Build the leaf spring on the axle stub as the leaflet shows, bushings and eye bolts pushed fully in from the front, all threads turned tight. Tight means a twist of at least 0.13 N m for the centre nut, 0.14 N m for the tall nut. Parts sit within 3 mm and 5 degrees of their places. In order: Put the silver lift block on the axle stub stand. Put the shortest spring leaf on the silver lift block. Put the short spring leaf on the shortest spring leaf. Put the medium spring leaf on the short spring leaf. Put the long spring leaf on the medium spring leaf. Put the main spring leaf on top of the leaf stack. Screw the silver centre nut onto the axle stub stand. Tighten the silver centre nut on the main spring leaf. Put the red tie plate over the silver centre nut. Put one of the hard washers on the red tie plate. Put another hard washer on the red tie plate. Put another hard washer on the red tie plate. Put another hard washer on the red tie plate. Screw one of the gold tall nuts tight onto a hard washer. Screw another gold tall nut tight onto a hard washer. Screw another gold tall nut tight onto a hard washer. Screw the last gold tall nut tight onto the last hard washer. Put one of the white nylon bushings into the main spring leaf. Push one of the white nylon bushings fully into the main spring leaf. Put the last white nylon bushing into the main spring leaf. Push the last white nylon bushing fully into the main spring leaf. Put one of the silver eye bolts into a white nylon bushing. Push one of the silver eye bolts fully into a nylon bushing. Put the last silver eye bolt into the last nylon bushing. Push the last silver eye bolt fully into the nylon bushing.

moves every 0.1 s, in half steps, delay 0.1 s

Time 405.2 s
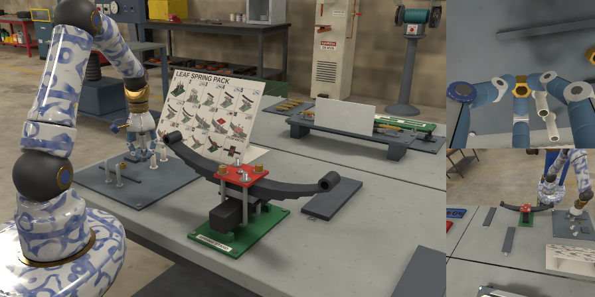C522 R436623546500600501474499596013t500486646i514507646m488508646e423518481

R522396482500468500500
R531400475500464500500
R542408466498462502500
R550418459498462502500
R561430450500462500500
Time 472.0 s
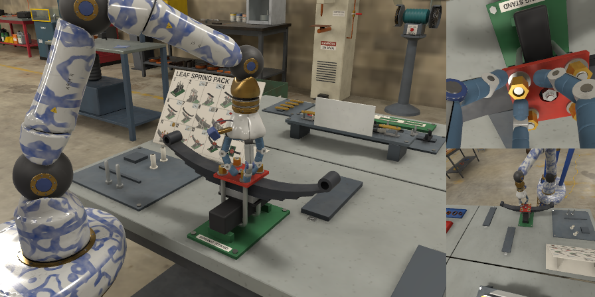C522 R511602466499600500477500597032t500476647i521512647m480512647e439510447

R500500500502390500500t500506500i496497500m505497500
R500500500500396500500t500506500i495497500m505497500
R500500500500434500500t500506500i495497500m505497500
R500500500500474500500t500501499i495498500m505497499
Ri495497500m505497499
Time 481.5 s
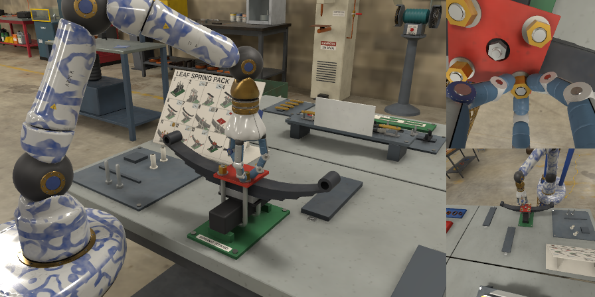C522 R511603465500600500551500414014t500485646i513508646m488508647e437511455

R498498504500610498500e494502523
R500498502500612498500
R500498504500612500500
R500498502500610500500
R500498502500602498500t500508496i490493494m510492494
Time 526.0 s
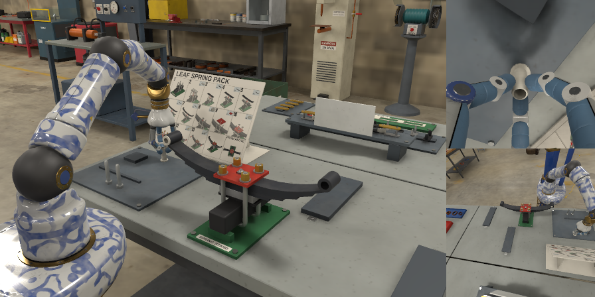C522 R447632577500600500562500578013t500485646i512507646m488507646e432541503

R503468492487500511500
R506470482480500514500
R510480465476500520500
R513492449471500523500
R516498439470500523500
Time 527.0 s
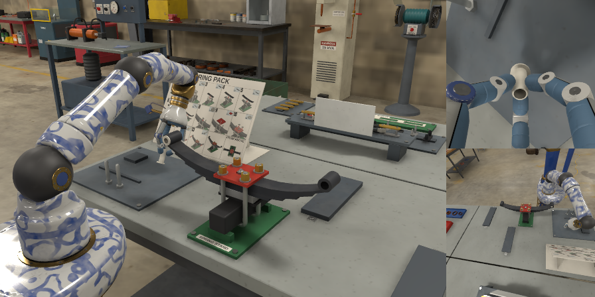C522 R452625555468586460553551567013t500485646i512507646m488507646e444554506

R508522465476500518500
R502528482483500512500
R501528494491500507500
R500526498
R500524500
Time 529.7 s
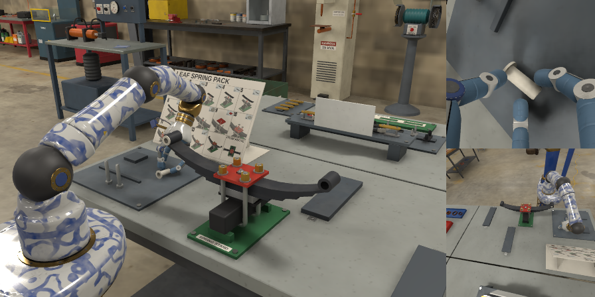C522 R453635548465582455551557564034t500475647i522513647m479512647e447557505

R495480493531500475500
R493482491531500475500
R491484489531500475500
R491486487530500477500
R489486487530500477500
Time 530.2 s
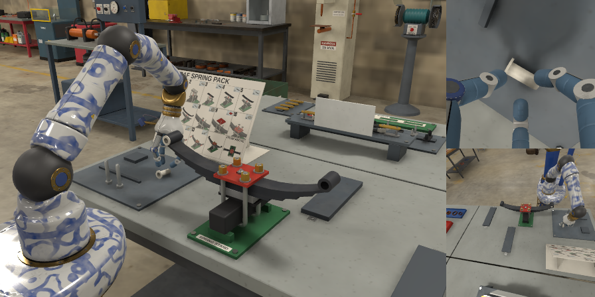C522 R452631547485597480560525576034t500475647i522513647m479512647e439532492

R489490489524500480500
R491492491518500486500
R496498496511500493500
hold
hold
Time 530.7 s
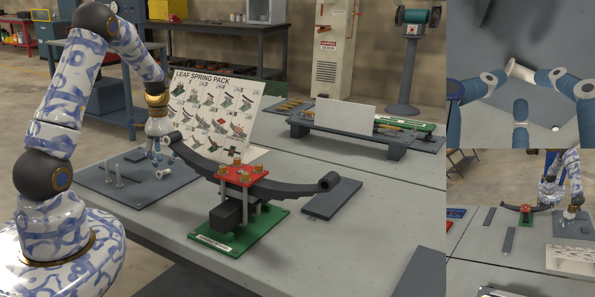C522 R450629545500600500562500578034t500475647i522513647m479512647e431521481

hold
R496514496498498500500
R495528491498496500500
R497532494
R498528496
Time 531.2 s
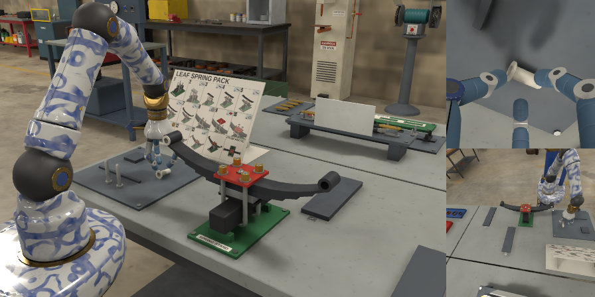C522 R450632544500600500561501579034t500475647i522513647m479512647e432521482

R500528498
R500526500
R500514500
hold
R500500500
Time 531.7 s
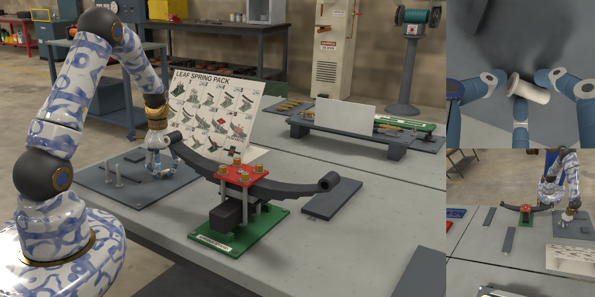C522 R450638543500600499561501579034t500475647i522513647m479512647e433524485

Rt500505500i496498500m504497500
hold
Rt500505500i496497500m505497500
Rt500505500i496497500m505497500
Rt500505500i496497500m505498500
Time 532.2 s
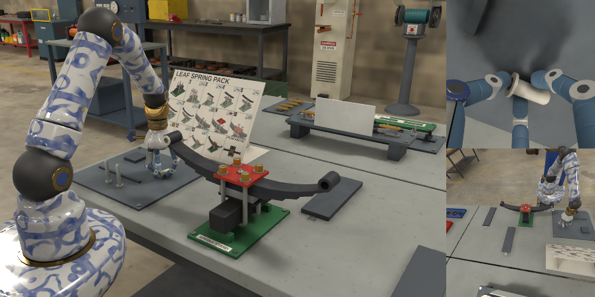C522 R450638544500600500561501579024t500480647i518510647m483510647e433524485

Rt500505500i495498500m505497500
Rt500505500i497499500m501500500
Rt500505500i500500499
Rt500502499i496498498m505498498
Rt500503497i491495496m510494495
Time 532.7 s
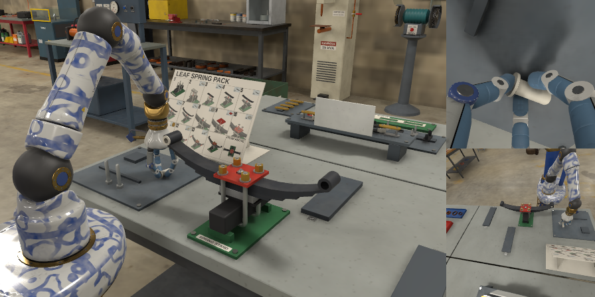C522 R450638543500600500561501579017t500487647i516509647m485509648e433524485

Rt500506496i487493494m514492493
Ri487494494m514493493
hold
Ri487496494
Rm513495493
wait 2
R500488500
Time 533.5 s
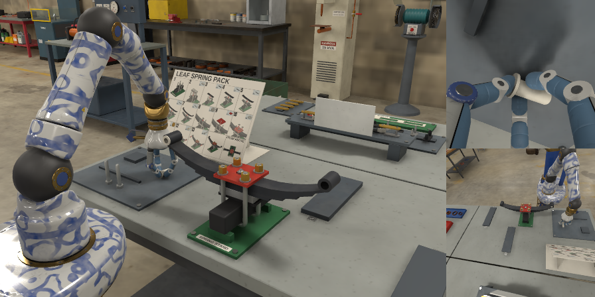C522 R450638544500600500561500579013t500488645i514507646m487506647e433524485

R500472500
R500454500500498498500
R500438500i486497494m513496494
R500418500502498500500
R500400500502496500500
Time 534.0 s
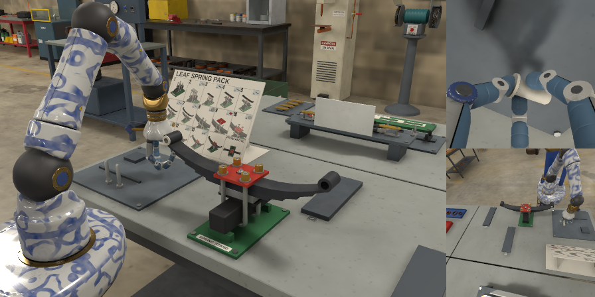C522 R450630544501600500560500580013t500488645i514507646m487506647e431520481

R500388498
R502388496500496500500
R511392487500496500500m514496493
R523396472500496500500
R537410454502496498500
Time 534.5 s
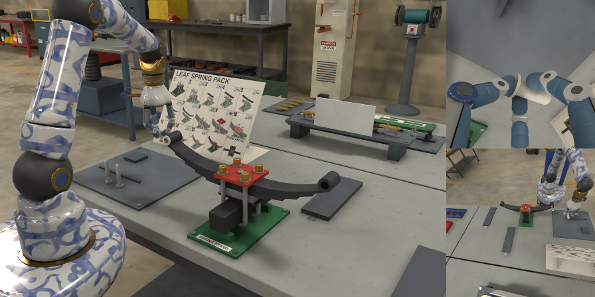C522 R451602542501600502557498582013t500488645i514507646m487507647e426513469

R551430435502496498500
R562454422500496500500
R569474417500496500500
R569486415500496500500t500503499i486497494m515496493
R569492411500496498500
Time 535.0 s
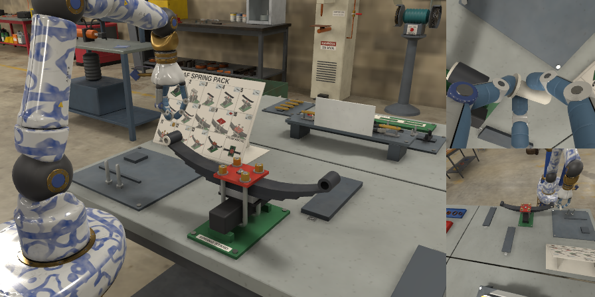C522 R464586526502600504554496584013t500488645i514507647m487507647e423508456

R569494411
R571494411500498498500
R571496411500496498500
R569496411
R569496413500496500500
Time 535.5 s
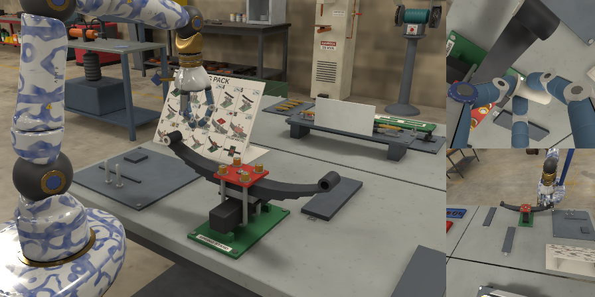C522 R483584502503600505551494586013t500488645i514507647m487507647e422506448

R569494413500496500500
R571494411500496498500
R569494411
R569496413500498498500
R569496413500496498500
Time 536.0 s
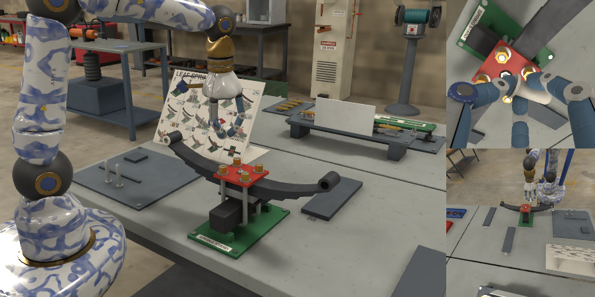C522 R501583479503600506549493587013t500488645i514507647m487507647e426506445

R569496411500496498500
R569496411
R569496413500498498500t500502499m515497492
R569496413500496498500
R569496413500496498500
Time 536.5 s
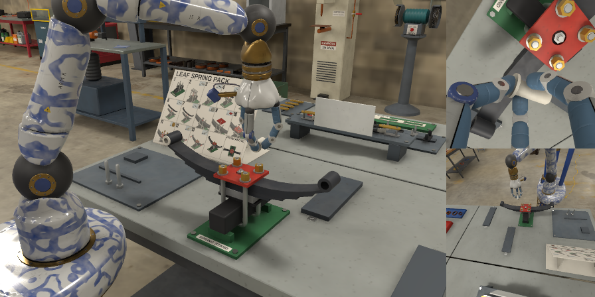C522 R520582456503600507546492588013t500488645i514507647m487507647e438510444

R569496411500496498500i485498493
R569500413500496498500
R565508416502496498500
R549540437
R530570461500498496500
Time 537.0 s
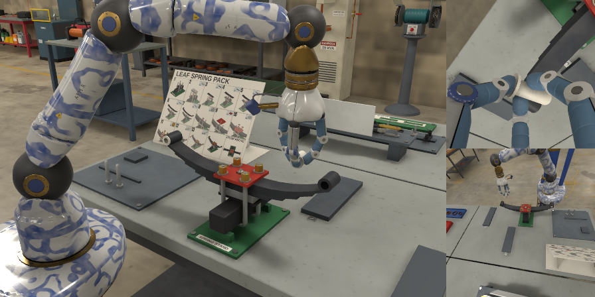C522 R538581433503600509543491590013t500488645i514508647m487507647e456519439

R514576483500498496500
R505562494500498498500
R500536500
R498512502
R498500502
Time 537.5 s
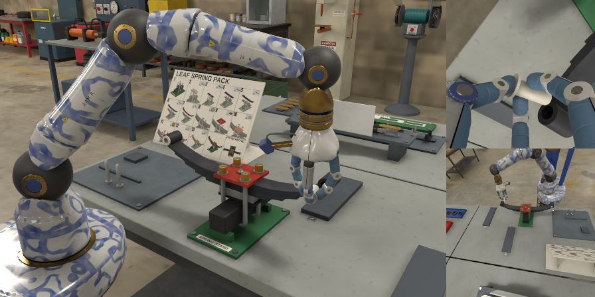C522 R542597428504599510541489591013t500488645i514508647m487507647e462523437

hold
hold
R508498501
R516496500502500498500
R520494500
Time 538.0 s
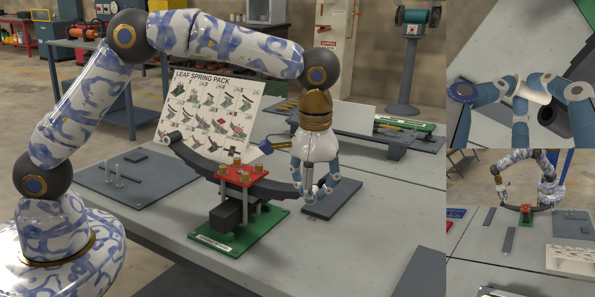C522 R543597428505599510541489591013t500488645i514508647m487507647e462523437

R518494500
R514496503
R509498507502502500500
R505500507
R506500505
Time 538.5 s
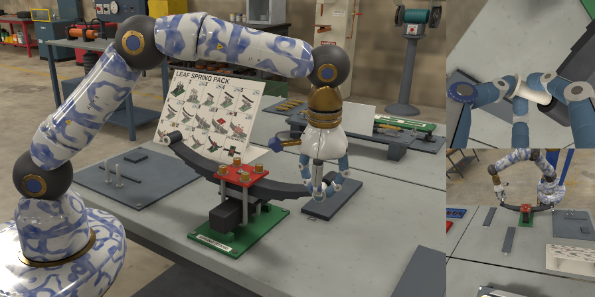C522 R547596429505599511541488590013t500488645i514508647m487507647e465525437

hold
R504500500
R502500500500504500500
R502500500500508500500
R500500504498514498500
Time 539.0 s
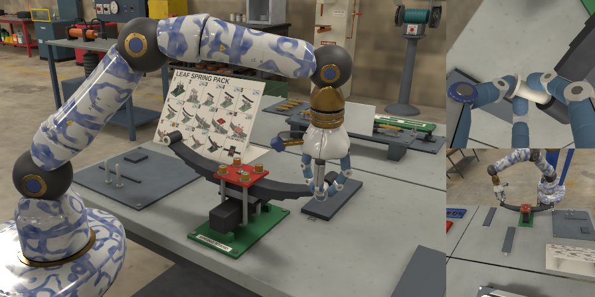C522 R548596430505599511543487590013t500488645i514508647m487507646e466526437

R497498508498520498500
R495498512500526500500
R497500512500526500500
R499500512500520500500
R501500510500510500500
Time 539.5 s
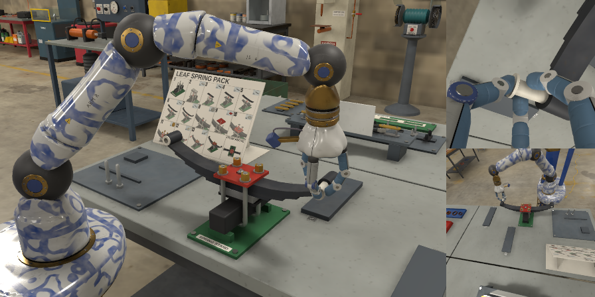C522 R547596431508599510558488580013t500487646i515507646m487507646e464524439

hold
hold
hold
R507498511
R511500515t500502499i489497495m511497495
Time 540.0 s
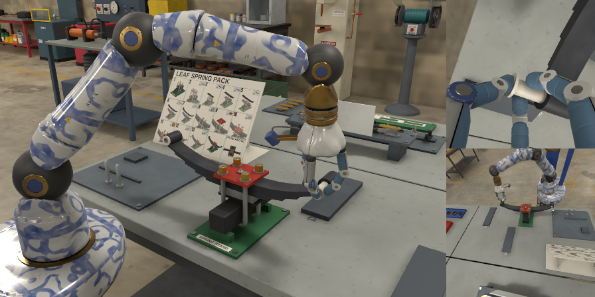C522 R547596432508599509562488577013t500487646i514507646m487506646e463524440

R509500513t500501500i496500499m504499499
Rt500500499i500501500m500501500
Rt500500499i501502500m499502500
Rt500499499i501503500m499503500
Rt500499500i502503500m498503500
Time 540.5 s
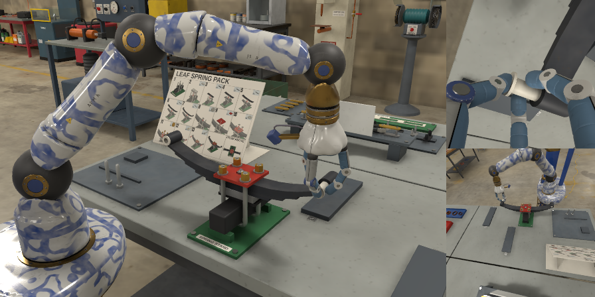C522 R548596433508599509562488577017t500484646i516506646m485506646e464525440

Rt500496500i505504500m495504500
Rt500488500i509507500m491506500
Rt500486500i507506500m491506500
Rt500488500m494504500
R500500500t500497500
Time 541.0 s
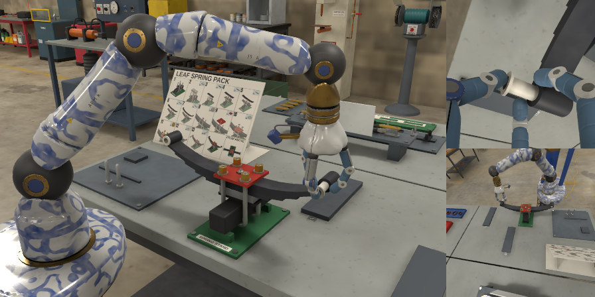C522 R548596434508599509562488578037t500472646i523513646m478512646e464525440

Rt500502500
hold
R500498500
hold
R502496502
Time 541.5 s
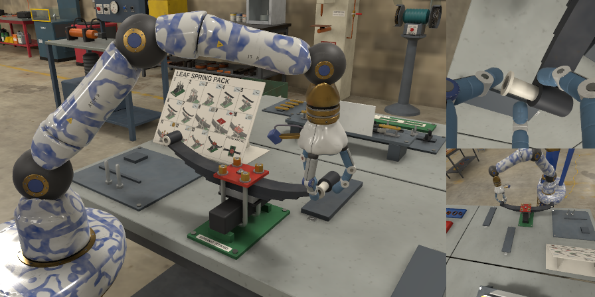C522 R548596434508599509562488578042t500471646i525514646m475514646e464525440

R503496506
R505496509
R507496511
R509498511
R511500515
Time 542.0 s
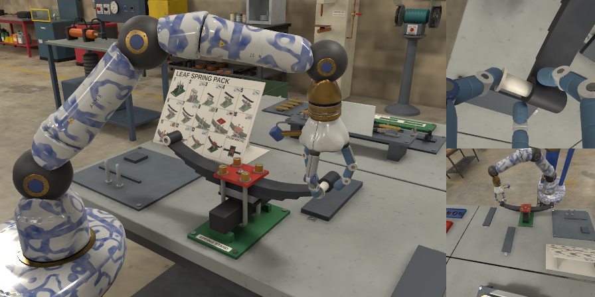C522 R550595435508599509562488578043t500470647i525514646m475514646e465526441

R512500517t500502500
R514500520t500505499
R516500520t500508499
R516502522t500510498
R516500522t500511498
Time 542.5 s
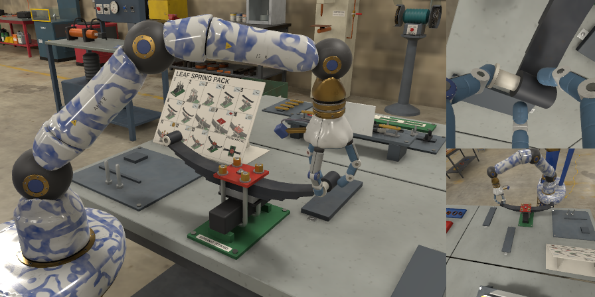C522 R553595439508599509562488578046t500464648i525514646m475514646e468528442

R516502522t500512497
R516502522t500513497
R516502522t500513497
Rt500513497
Rt500513496
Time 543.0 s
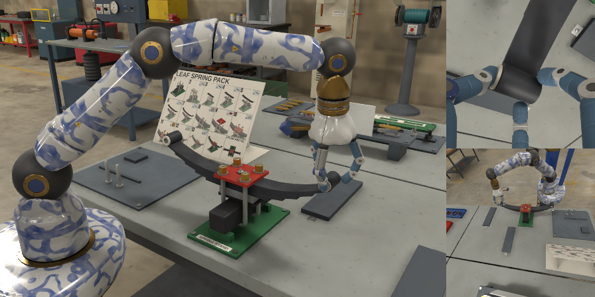C522 R555595443508599509562488578044t500468648i525514646m475514646e470531443

R505500509t500514496
hold
R505500507t500515496
R498500500
R491498491t500515495
R487498487t500514495
R487492487
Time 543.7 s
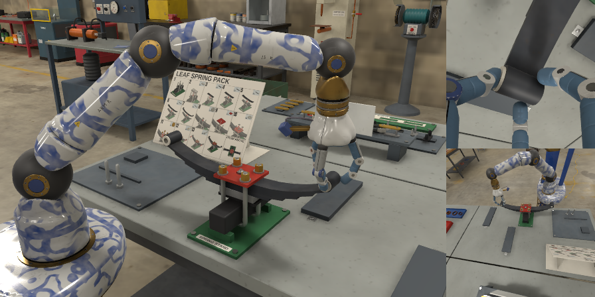C522 R554595441508599509562488578040t500473646i525514646m475514646e469530443

R489472489t500506497
R494452495t500503498
R496442502t500501499
R491446509t500497502i498499500m502499500
R469464531i497498499m503499499
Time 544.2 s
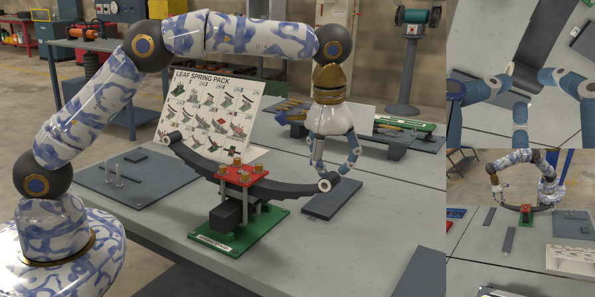C522 R552587440508599509562487578035t500481643i525514646m475514646e467527442

R446486557498500502500t500500501i493496498m507496498
R430496575t500496502i499500500m501500500
R423500581t500495502i501500501
R423502581500500504500
R423502581
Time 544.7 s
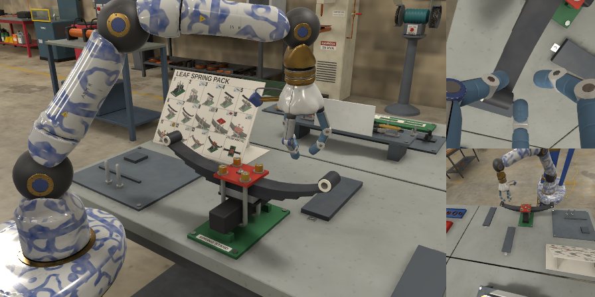C522 R538583454508599508562488578033t500476646i521513646m478512646e453517447

R425502581498500504500
R424500579
R423502581
R423502581500500502500
R423502581
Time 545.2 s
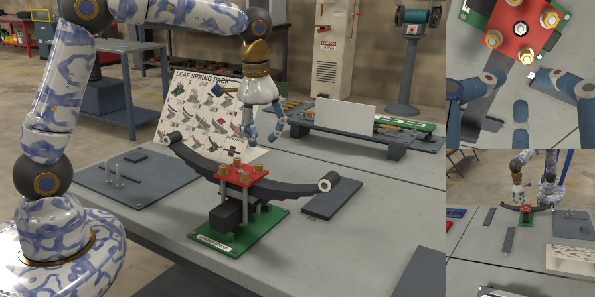C522 R518584475507600507562491578036t500474647i523513647m477513646e437510450

R423502581498500502500
R422502578498500504500
R422502576
R418502572
R413502567500500502500
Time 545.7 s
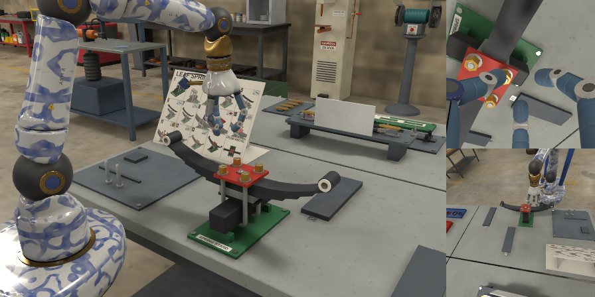C522 R497585496505600505562493578036t500474647i523513647m477513646e427507451

R409502565
R406504559498500504500
R402504552
R401504548
R397504542500498502500
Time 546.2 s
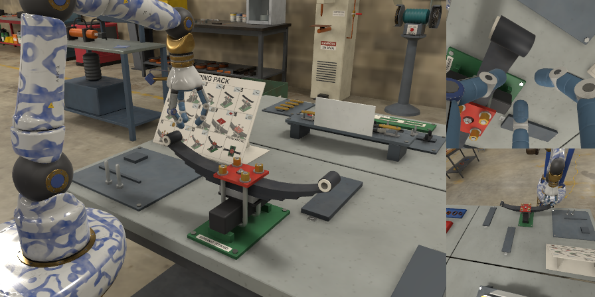C522 R473586512504600503562495578036t500474647i523513647m477513646e420506450

R396504536500498504500
R394504531500500504500
R393506527498500504500
R393510525
R397520524
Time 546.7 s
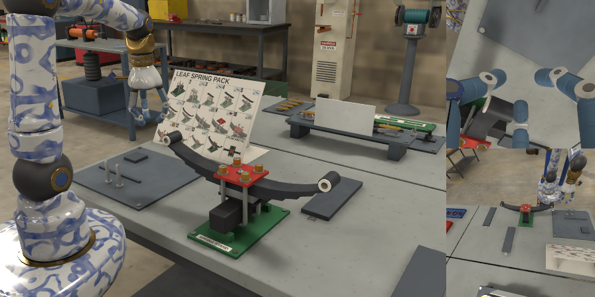C522 R445587521503600502562496578036t500474647i523513647m477513646e414505447

R405542523498500504500
R418564520
R440582516
R461590508500500504500
R481582504
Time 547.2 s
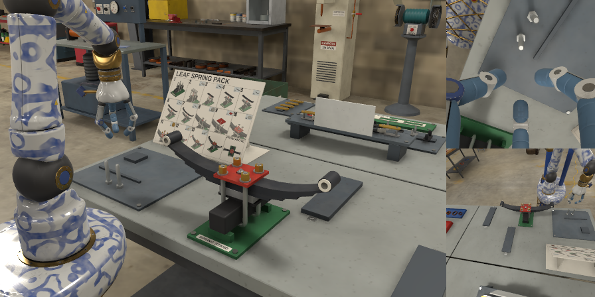C522 R422600526502600500562499578036t500474647i523513647m477513646e413506452

R494564501
R498536498
hold
R502500500
hold
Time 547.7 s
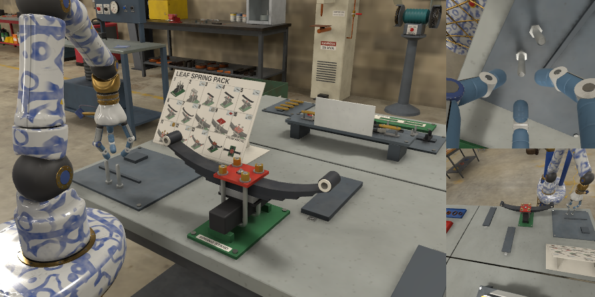C522 R420614526500600500562500578036t500474647i523513647m477513646e415507459

hold
hold
R502518500
R504534502
R502538502
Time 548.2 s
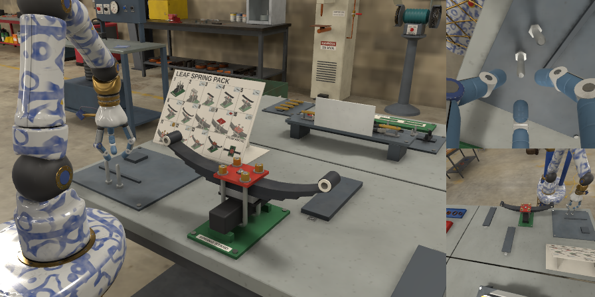C522 R420616526500600500562500578036t500474647i523513647m477513646e415508460

R500532500
R500528498
R500524498
R500514500
hold
